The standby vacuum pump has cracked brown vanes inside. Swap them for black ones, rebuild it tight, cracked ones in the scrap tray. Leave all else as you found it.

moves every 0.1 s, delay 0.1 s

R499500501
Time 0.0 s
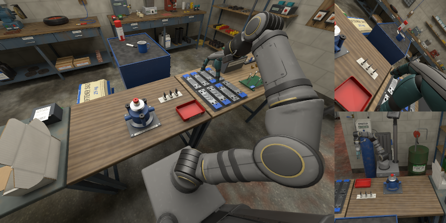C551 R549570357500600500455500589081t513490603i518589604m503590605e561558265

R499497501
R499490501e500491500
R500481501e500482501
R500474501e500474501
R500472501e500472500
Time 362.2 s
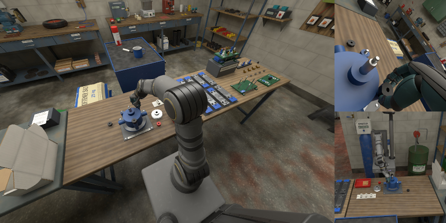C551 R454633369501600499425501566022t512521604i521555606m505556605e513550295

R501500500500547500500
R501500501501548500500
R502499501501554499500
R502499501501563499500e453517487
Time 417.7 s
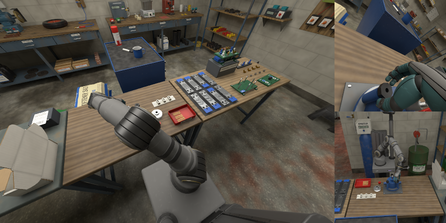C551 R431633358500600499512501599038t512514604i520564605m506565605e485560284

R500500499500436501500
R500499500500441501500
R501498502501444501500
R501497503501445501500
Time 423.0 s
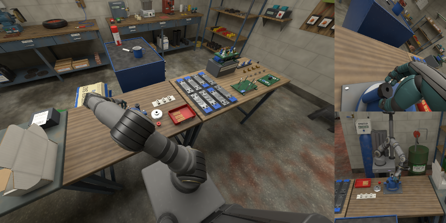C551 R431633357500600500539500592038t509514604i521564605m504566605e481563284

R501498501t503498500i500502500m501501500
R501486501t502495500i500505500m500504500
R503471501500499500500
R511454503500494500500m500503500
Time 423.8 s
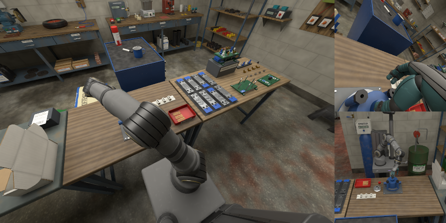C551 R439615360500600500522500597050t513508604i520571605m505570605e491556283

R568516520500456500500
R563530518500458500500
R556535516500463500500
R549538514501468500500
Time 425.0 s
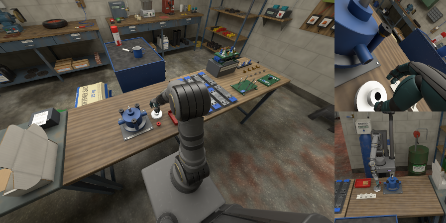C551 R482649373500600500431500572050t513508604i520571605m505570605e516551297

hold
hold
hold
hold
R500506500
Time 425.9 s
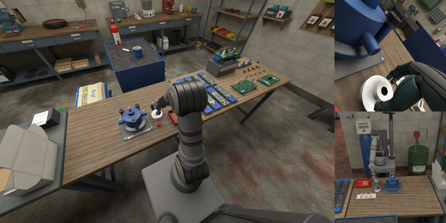C551 R483655373500600499429500571050t513508604i520571605m505570605e516553303

R501506501i500495500
Rt500505500i500495500m500495500
Rt500504500i500495500m500496500
R500500500t500504500i500495500m500495500
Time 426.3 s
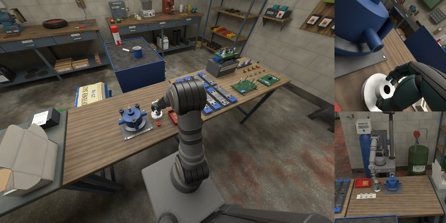C551 R483657373500600500429500570038t513514604i520565605m505565605e516554304

Ri500495500m500496500
Rt500500501i500495500m500496500
Rt500502500i500499500m500499500
Rt501511498i499496499m500496499
R500499500t502519495i499493498m500494498
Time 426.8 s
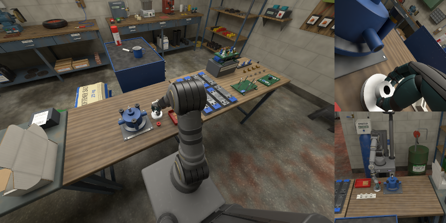C551 R483657373500600500429500570033t513515605i520560606m505561605e516554304

R500495500t502521495i499491498m500492498
R500489501t501520495i499489498m500490497
R500484501
R500483500i498488497
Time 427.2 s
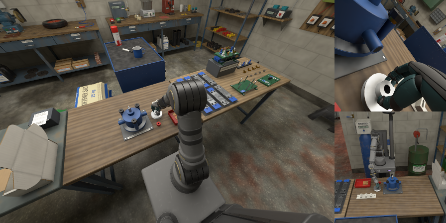C551 R483656373500600500429500570029t513519604i521560605m505560605e516553303

R500485500
hold
hold
hold
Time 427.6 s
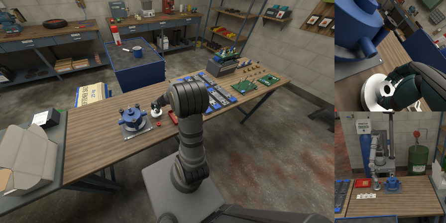C551 R483651373500600500429500570029t512518604i520560605m505560605e516552301

hold
R500487500
R499473500
R494454497
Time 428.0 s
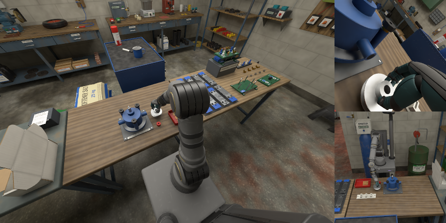C551 R483649373500600500429500570029t512518604i520560605m505560605e516552300

R488441495
R480434491
R473434487
R464439482t503520495
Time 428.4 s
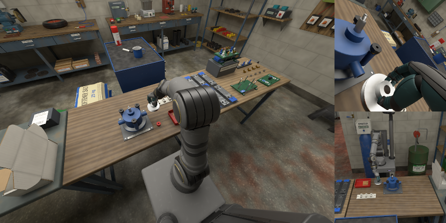C551 R478631371500600500429500570029t512518604i520560605m505560605e518548290

R456445479
R448454475
R444463474
R444476473
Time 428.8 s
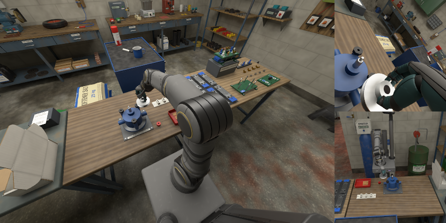C551 R464614364500600500429501570029t513518604i520560605m505560605e520546282

R449487476
R462498482
R475506488
R487507494
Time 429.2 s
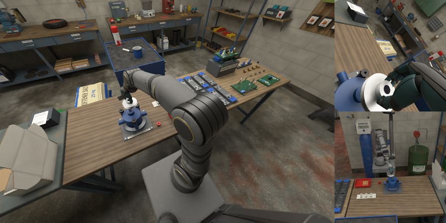C551 R448610357501600500429501570029t513518604i520560605m505560605e518546282

hold
hold
hold
hold
hold
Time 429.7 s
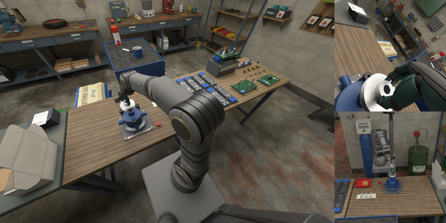C551 R446612355500600500429500570029t513518604i520560605m505560605e517547282

R501501501
R501503502t501520494i499490497
R501506502
R501509501
R500509501
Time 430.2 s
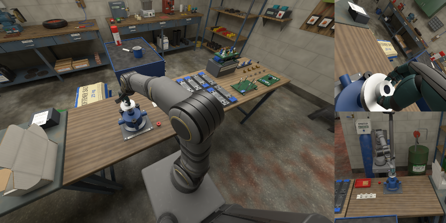C551 R446613356500600500429500570029t513518604i521560605m505560605e517547283

R500508500
R500506500
R500505500
R501505501
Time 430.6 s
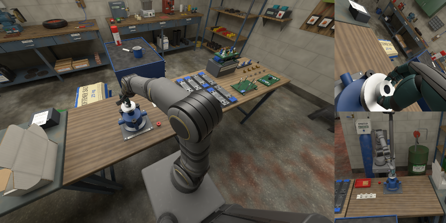C551 R446616356500600500429501570029t513518604i521560605m505560605e516547283

R501505501
R501506501
R501506500
hold
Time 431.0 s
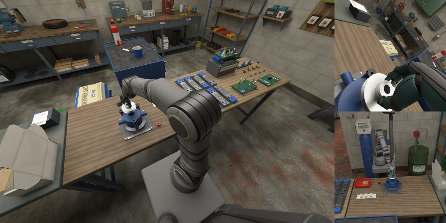C551 R446618356500600500429500570029t513518604i521560605m505560605e516547284

hold
R500500501
hold
hold
hold
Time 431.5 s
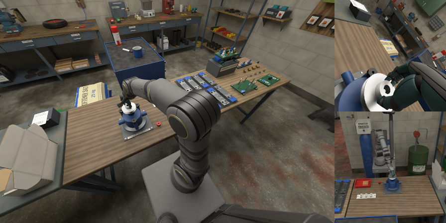C551 R446619356500600500429500570029t513518604i521560605m505560605e516547284

R501504500501500500500
R501509500
R500512500
R500512500
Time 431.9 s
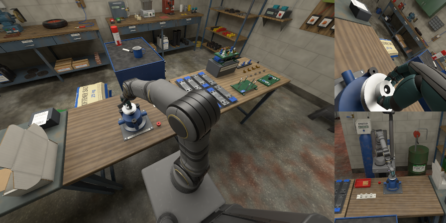C551 R446621356500600500429500570029t513518604i521560605m505560605e515547284

R500510500
R501507501t501515497i498492499m500493498
R501505501t500505499i499497499m500497499
Rt500499500i500501500m500501500
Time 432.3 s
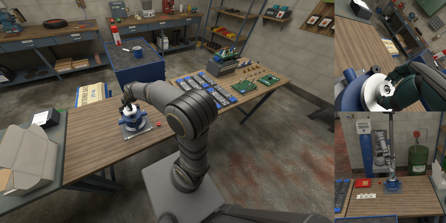C551 R446624356500600500429500570029t513518604i521560605m505560605e515547285

Rt500499500m500501500
Rt500499500i500502500m500502500
Rt500498500i500502500m500502500
R500500500t500495500i500506500m500506500
Rt500493500i500508500m500508500
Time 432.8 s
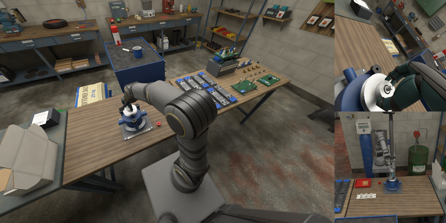C551 R446625356500600501429500570035t513515604i521563605m505563605e514547285

Ri500506500m500506500
Rt500497500i499503500
hold
R501496504500497499500t500503500i499499500m500499500
R502488508500493499500t500509499i500496500m500497499
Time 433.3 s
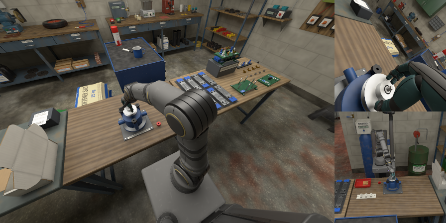C551 R446625356500600501429500570048t513509604i520569605m505569605e514547285

R504483516500483499500t500503500i500498500m500498500
R506484524499470500500t500504500i500498500m500498500
R509487531499459501500t500498500i500499500m500498500
R518493530500448501500t500499500
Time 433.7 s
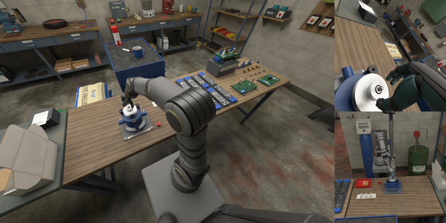C551 R447621360502600500419501558040t513514604i520567605m505567605e514548288

R528498525500439502500m500499500e502520552
R541507511500434502500
R553515498500434502500
R560523483500438502500
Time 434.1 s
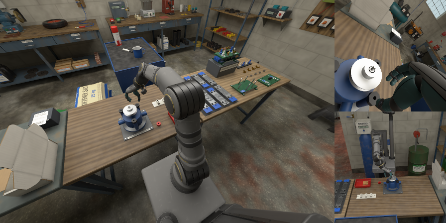C551 R455620367502600500400502500040t513513604i520566605m505566605e514553303

R563530473499444501500
R560538467499452500500
R555545465499459499500
R545551469499468499500
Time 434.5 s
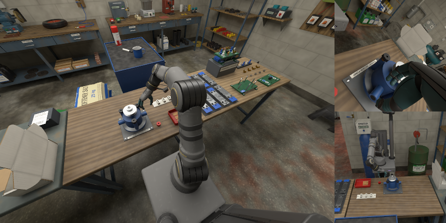C551 R471627362499600501417500445040t513513604i520566605m505566605e518557309

R535555475499476499500
R523549483500484499500
R513540490500491499500
R506525495
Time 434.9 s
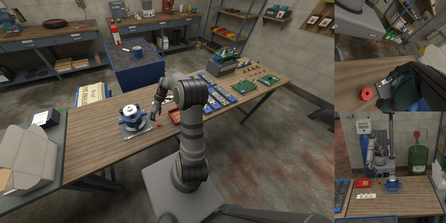C551 R486645352499600500442499418040t513513604i520566605m505566605e520558312

hold
hold
hold
hold
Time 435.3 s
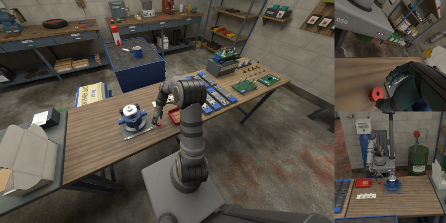C551 R488652351500600500445500416040t513513604i520566605m505566605e520560314

R500510500500499500500
R500519500500498500500
R500523501500497500500
R500520501t500502500i500497500m500497500
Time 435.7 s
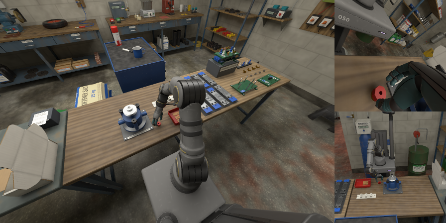C551 R488655351500600500446500416040t513513604i520566605m505566605e519561316

R500513500500498500500t500505500i500495500m500495500
R500508500i500495500
Rt500504500i500495500m500495500
Rt500504500i500495500m500495500
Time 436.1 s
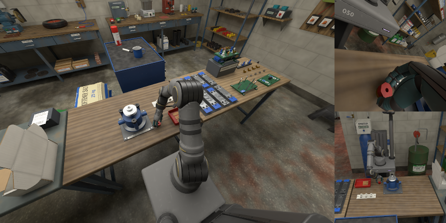C551 R488660351500600500448500414032t513517604i520561605m505561605e519563318

Ri500495500m500495500
Rt500504500i500495500m500495500
Rt500499500i500495500m500501500
Rt500506499i500498499m500498499
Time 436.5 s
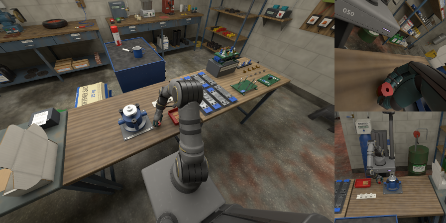C551 R488660351500600500448500414026t513519605i520557606m505557606e519564319

Rt501512497i499496499m500495498
Rt501513497
R500496501i499496499
R500489500i499494498m500494498
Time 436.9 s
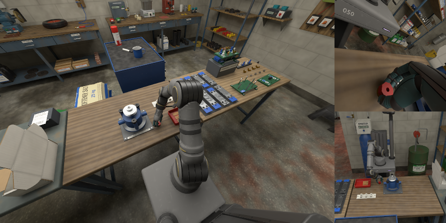C551 R488660351500600500448500414024t513521604i520556605m505557605e519564319

R500484500
R500483500
R500486500
hold
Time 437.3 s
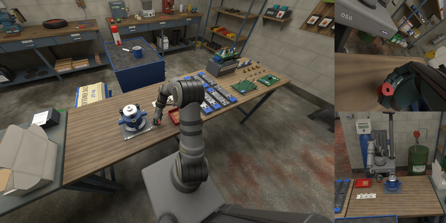C551 R488656351500600500448500414023t513520604i520556605m505557605e519562317

hold
hold
hold
R498486501
R493471501
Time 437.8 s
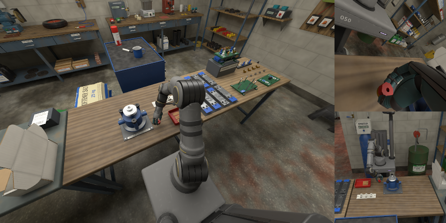C551 R487654351500600500448500414023t513520604i520556605m505557605e519561316

R482452502500498500500
R470442503500497500500
R458438504500496501500
R449439505500495501500t501513497m500493498
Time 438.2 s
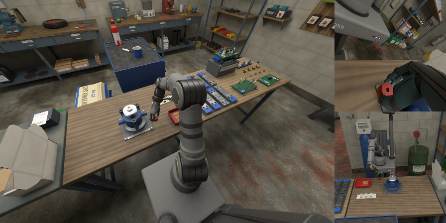C551 R483642352500600500450500414023t513520604i520556605m505557605e518558312

R441443506499494501500t501514497i499494499
R437449506499494501500t502516496i499493498m499492497
R437458506499494501500
R441467505500494502500
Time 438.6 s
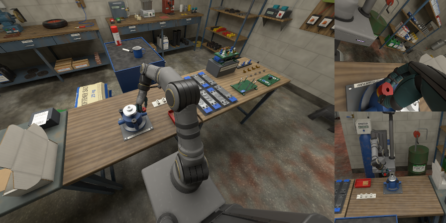C551 R465623354499600500455500411023t513521604i520556605m505557605e513560313

R453481504
R467494503500497501500
R482500502
R492502501t501513497i499494499m500493498
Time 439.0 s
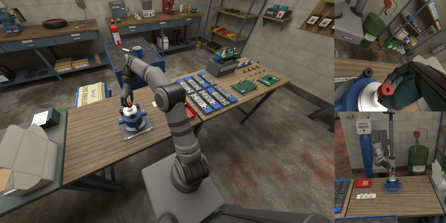C551 R448615355498600500460499408023t513521604i520556605m505556605e504567318

R497501501500500501500t500511498i500495499m501494499
hold
Rm500494498
hold
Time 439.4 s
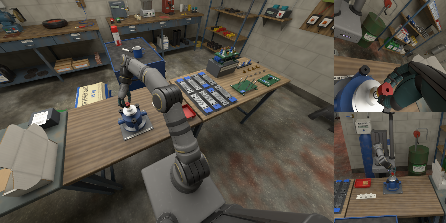C551 R446615355498600499461499408023t513521604i520556605m506557606e502569319

R501500500
R501501500501500502500
R501503500
R501504500
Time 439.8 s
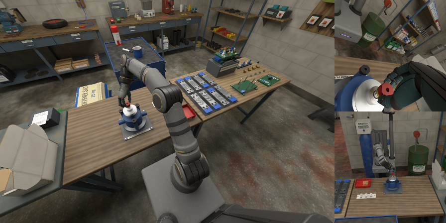C551 R446616355497600500460499408023t513520605i521556605m505557605e502569319

R501506500500500501500
R501507500
R500507500
R500506500t501512497
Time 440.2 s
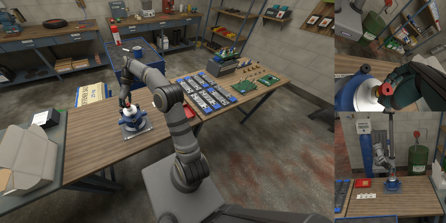C551 R446617355495600500460499408023t513520605i521556605m505556605e503568319

R500504500500512500500i499496499
R499503499500534500500t501514497i499495499m500494498
R499502499500554500500t502515496m500493498
R499502500500566500500t502517495i498494498m500493497
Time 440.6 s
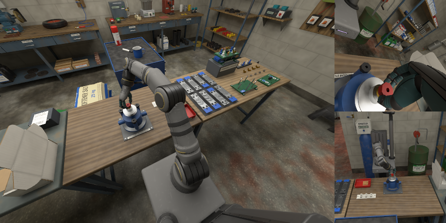C551 R446619355495600501450499413023t513520605i521555605m505556605e505566317

R499502500499571500500
R499502501499573501500
R499502501500572501500m500494498
R500502502500570501500
